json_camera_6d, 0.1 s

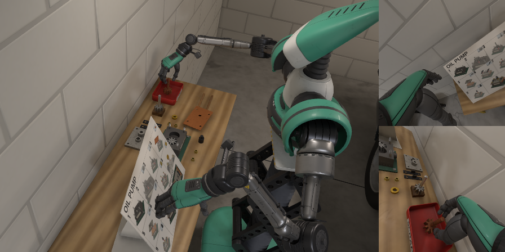R -99 -229 1791, -14 77 63, -86 22 -46, 33, tips 15 23 125, 24 70 126, 6 71 125, -10 40 66, -21 39 60. L -16 215 943, -11 74 67, 99 14 0, 96, tips 15 12 123, 21 -106 124, 4 -106 125, -13 -107 122, -28 -104 102. Base. Camera 1132, 11 -74 -67
{"right": {"position": [-0.099, -0.229, 1.791], "rotation": [0.490, 0.603, -0.630, -0.861, 0.222, -0.457], "gripper": 0.033, "thumb": [0.015, 0.023, 0.125], "index": [0.024, 0.070, 0.126], "middle": [0.006, 0.071, 0.125], "ring": [-0.010, 0.040, 0.066], "little": [-0.021, 0.039, 0.060]}, "left": {"position": [-0.016, 0.215, 0.943], "rotation": [0.091, -0.661, 0.745, 0.990, 0.141, 0.004], "gripper": 0.096, "thumb": [0.015, 0.012, 0.123], "index": [0.021, -0.106, 0.124], "middle": [0.004, -0.106, 0.125], "ring": [-0.013, -0.107, 0.122], "little": [-0.028, -0.104, 0.102]}, "base": [0.000, 0.000, 0.000]}

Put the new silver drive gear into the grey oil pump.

{"right": {"position": [-0.099, -0.231, 1.786], "rotation": [0.490, 0.603, -0.630, -0.861, 0.222, -0.457], "gripper": 0.033, "thumb": [0.015, 0.023, 0.125], "index": [0.024, 0.071, 0.126], "middle": [0.006, 0.071, 0.125], "ring": [-0.010, 0.041, 0.066], "little": [-0.021, 0.039, 0.059]}, "left": {"position": [-0.016, 0.216, 0.943], "rotation": [0.091, -0.661, 0.745, 0.990, 0.141, 0.004], "gripper": 0.096, "thumb": [0.015, 0.012, 0.123], "index": [0.021, -0.106, 0.124], "middle": [0.004, -0.106, 0.125], "ring": [-0.013, -0.107, 0.122], "little": [-0.028, -0.104, 0.102]}, "base": [0.000, 0.000, 0.000]}
